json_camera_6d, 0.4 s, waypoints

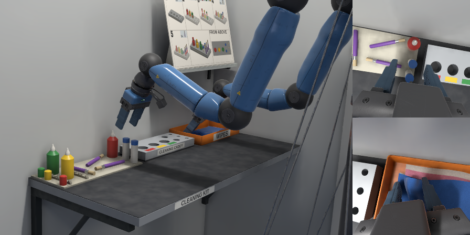R 51 54 2088, -58 75 33, 30 -18 94, 44. L -164 18 1707, -37 82 43, 60 -14 78, 57. Base. Camera 517, 5 -98 -21
{"right": {"position": [0.051, 0.054, 2.088], "rotation": [-0.758, -0.642, 0.120, 0.301, -0.181, 0.936], "gripper": 0.044}, "left": {"position": [-0.164, 0.018, 1.707], "rotation": [-0.704, -0.556, 0.443, 0.604, -0.140, 0.784], "gripper": 0.057}, "base": [0.000, 0.000, 0.000]}

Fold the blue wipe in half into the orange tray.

{"right": {"position": [0.051, 0.054, 2.088], "rotation": [-0.758, -0.642, 0.120, 0.301, -0.181, 0.936], "gripper": 0.026}, "left": {"position": [-0.164, 0.018, 1.707], "rotation": [-0.704, -0.556, 0.443, 0.604, -0.140, 0.784], "gripper": 0.057}, "base": [0.000, 0.000, 0.000]}
